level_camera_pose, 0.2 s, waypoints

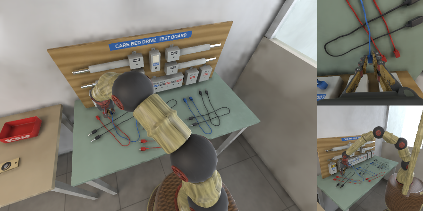R -325 795 556, -8 96 26, -96 0 -28, 17. Base. Head -19 52. Camera 1643, 0 79 61, 100 0 0
R419699389492596526404500472017 B500500500 E500500

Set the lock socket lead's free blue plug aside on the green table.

R420689383489596524409500458000
